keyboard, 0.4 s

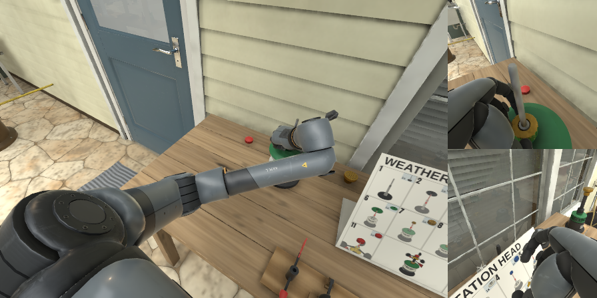R 581 320 172, -1 82 57, 99 9 -12, 25, tips 17 18 108, 26 74 109, 6 44 75, -13 40 67. L 223 487 521, 37 88 29, 70 -6 -71, 18, tips 18 -21 108, 26 -69 109, 6 -43 75, -13 -40 66. Base. Head 36 44. Camera 1402, 0 69 72, 100 0 0

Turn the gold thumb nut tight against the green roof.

L> w2 e32 x17 thumb 1 -7 -1 index 0 6 -2 middle 0 0 -5 ring 0 0 -4
